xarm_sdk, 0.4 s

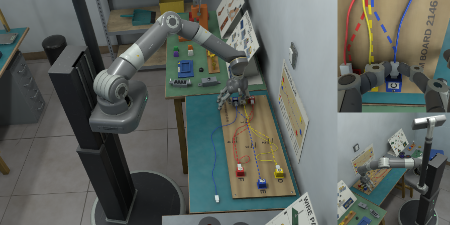R 570 376 845, 0 -1 -100, -98 -19 1, 8, tips 0 -15 174, 30 94 176, 0 16 177, -30 95 176. Base. Camera 623 -1048 2130, -22 70 -68, 97 20 -11
arm.set_servo_cartesian([570.0, 375.6, 844.7, 179.6, -0.7, -79.2])
arm.set_gripper_position(47)
arm.move_thumb(0.0, -15.3, 174.3)
arm.move_index(30.3, 94.3, 176.2)
arm.move_middle(0.0, 16.3, 177.3)
arm.move_ring(-30.3, 95.0, 176.4)
base.move(0.0, 0.0, 0.0)

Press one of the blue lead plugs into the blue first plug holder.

arm.set_servo_cartesian([567.7, 385.2, 842.7, 179.6, -0.5, -79.2])
arm.set_gripper_position(0)
arm.move_thumb(0.0, 17.8, 155.2)
arm.move_index(30.3, 94.7, 176.3)
arm.move_middle(0.0, -35.1, 142.7)
arm.move_ring(-30.3, 94.9, 176.5)
